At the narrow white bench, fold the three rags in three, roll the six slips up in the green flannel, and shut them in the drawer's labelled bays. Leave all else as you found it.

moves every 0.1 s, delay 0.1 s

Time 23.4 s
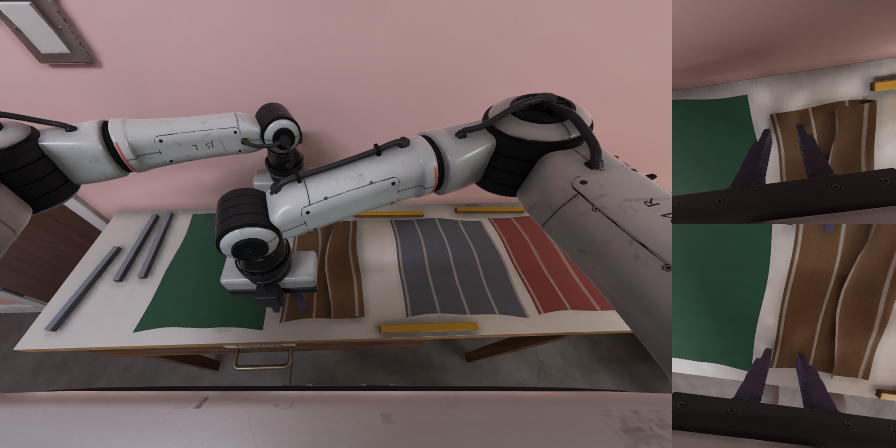C552 R477614287500600500600500503040e549534303 L477614335500600500600500503040e412538299 E500552

R510497500 L511497500
R521494500 L521494500
R525492501 L526492501
R526493501 L526493501
R534498501 L534497501
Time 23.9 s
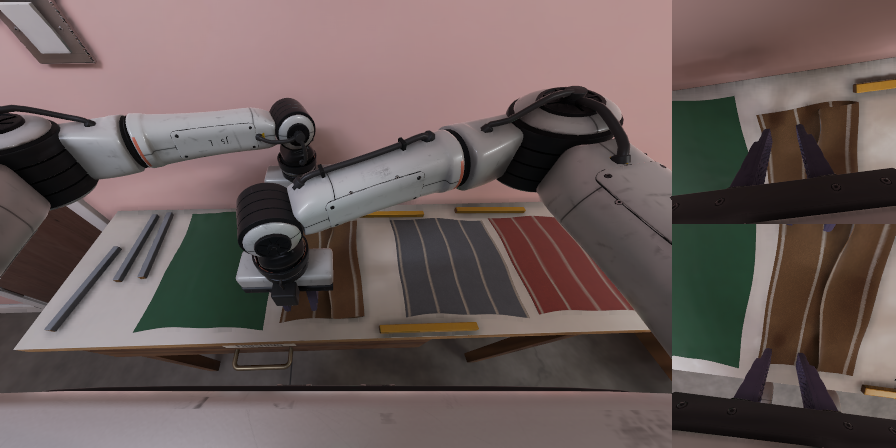C552 R486612287500600500600500503040e560532304 L486612335500600500600500503040e421537301 E500552

R540503501 L540502501
R526507501 L527507501
R507510500 L507510501
R497511499e497503501 L496511500
R496510500e495501502 L495510500
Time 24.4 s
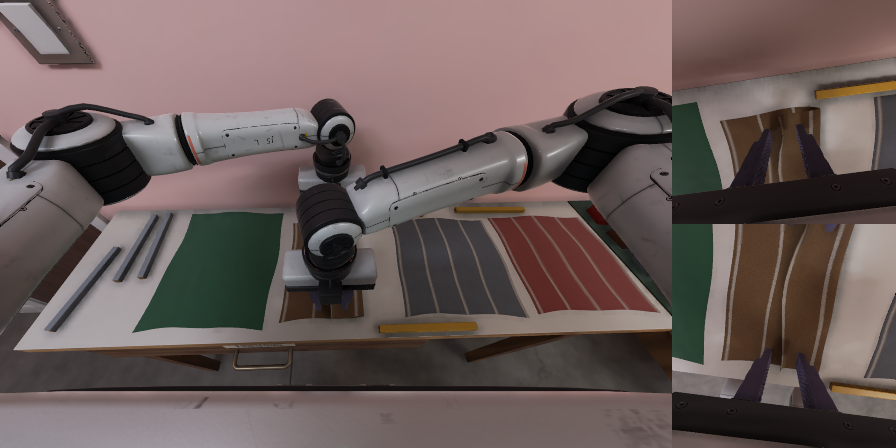C552 R498614287500600500600500503040e570533303 L498614336500600500600500503040e431539303 E500552

R492506500500500500500 L492506500
R486502500 L487503500
R483500500 L483501499
R484500500 L483500499
R484501499 L484500500
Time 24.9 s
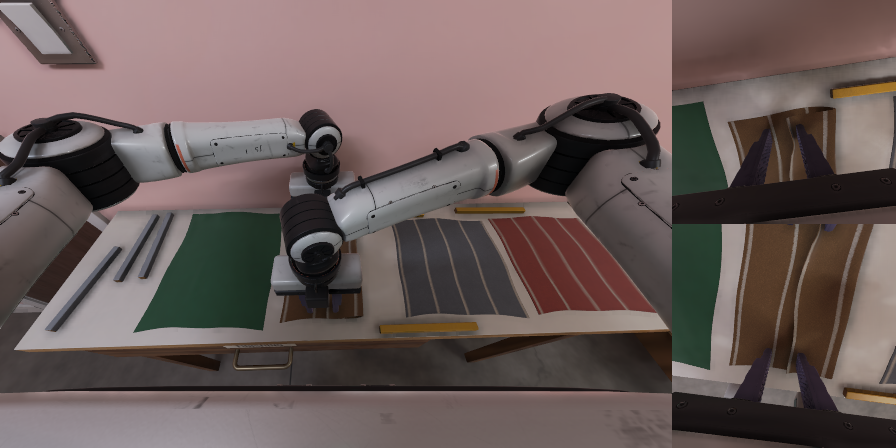C552 R492617287501600500600499503040e563535304 L492617335500600500600500503040e424540302 E500552

R483500499 L484500500
R481499499 L482499499
R479498499 L479498499
R478498499 L478498499
R480498500 L480498499
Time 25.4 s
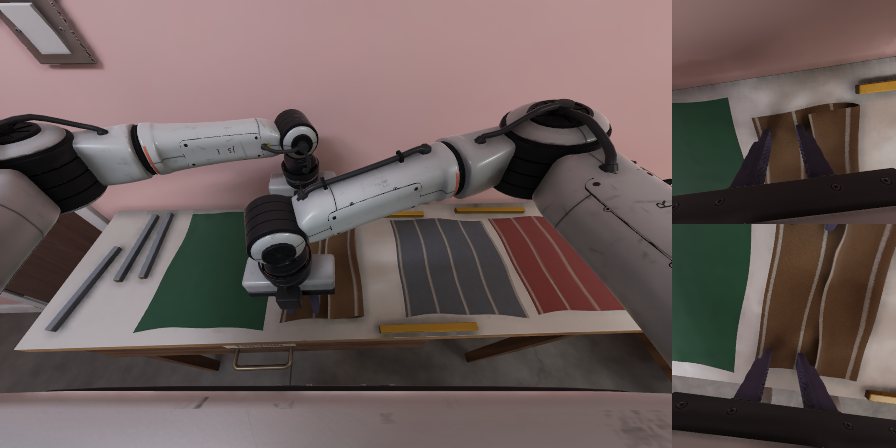C552 R481617287501600500600500503040e552536303 L482617335500600500600500503040e415539299 E500552

R488499500 L488498500
R496499500
L500500500
R500500500
hold
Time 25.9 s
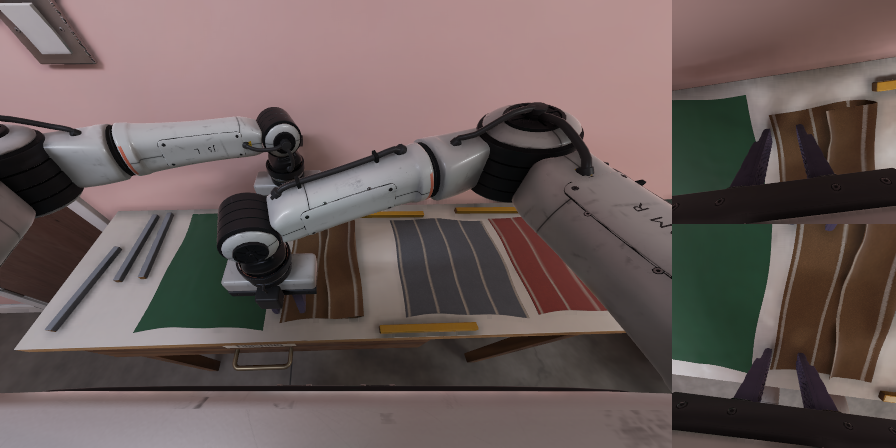C552 R477616287500600500600500503040e549536303 L477616335500600500600500503040e412539298 E500552

R500503500 L500503500
R500505500 L500505500
R500505500 L500505500
R500504500 L500504500
R500503500 L500503500
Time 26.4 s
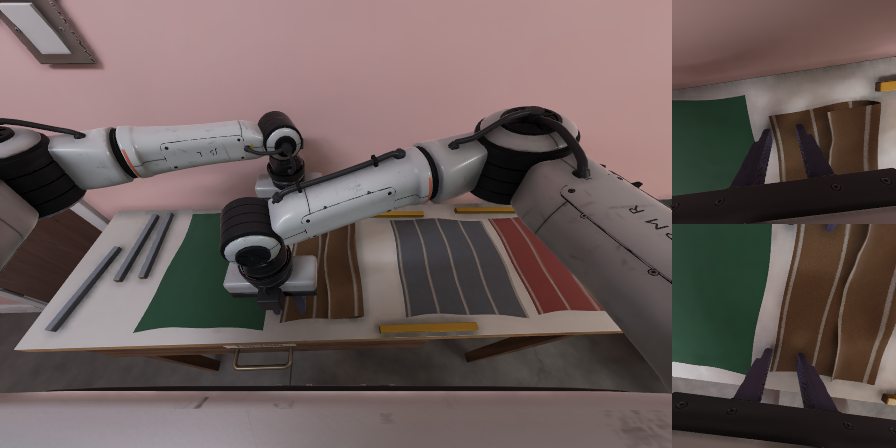C552 R477618287500600500600500503040e549537303 L477618335500600500600500503040e412540299 E500552

hold
hold
R500502500500500500496 L500502500500500500496
hold
L500502500500500500496
R500502500500500501496 L500502500500500501496
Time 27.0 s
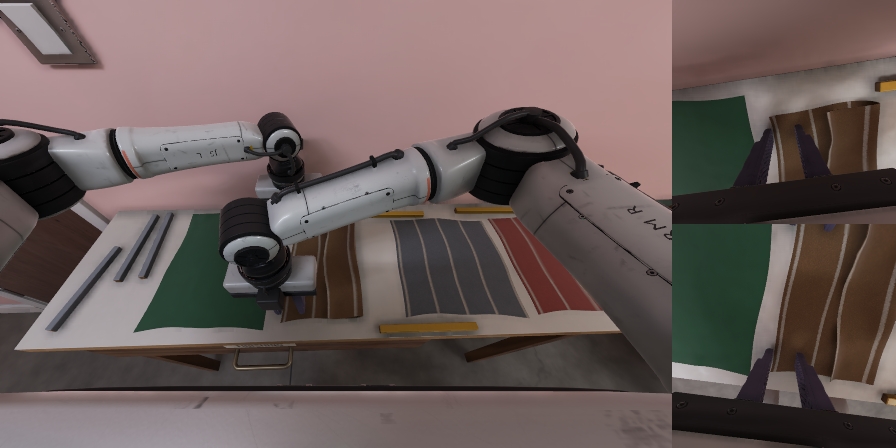C552 R477618287501600500600499503036e549537303 L477618335501600500600499503035e412540299 E500552

hold
R500502500500500501496 L499502500500500500496
hold
R500502500500500500496 L499502500499500500496
hold
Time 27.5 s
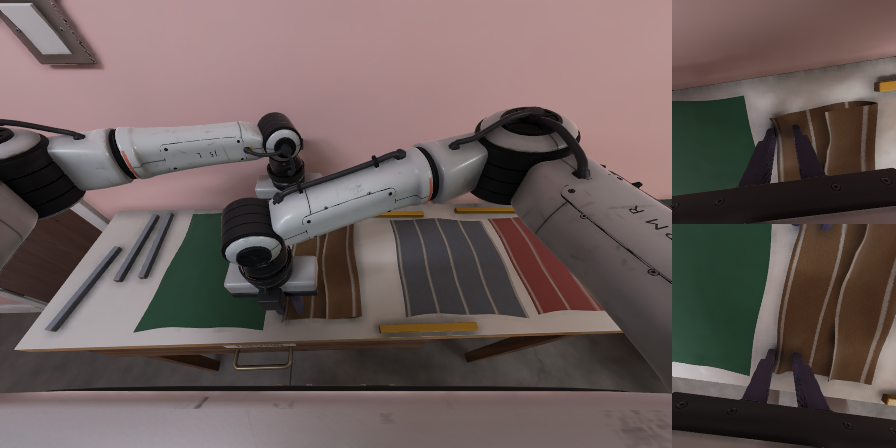C552 R477618287500600500600500503025e549537303 L478618335501600500600499503024e412540299 E500552

R500502500500500500496 L499502499500500501496
hold
R500502500500500501496 L499502500500500500496
hold
R499502500499500500496 L499502500500500501496
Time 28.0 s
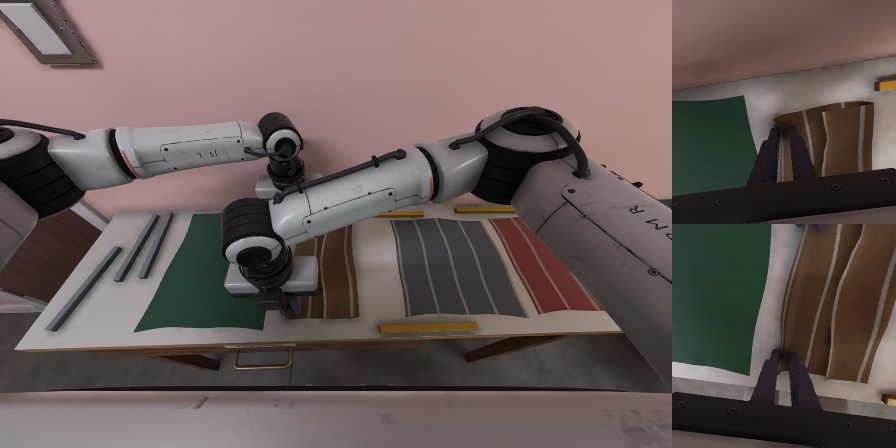C552 R477618287500600500600500503017e549537303 L478618335501600500600499503016e412540299 E500552

hold
R500502500500500500496 L499502500499500500497
hold
R500502500500500500497 L499502500500500500497
hold
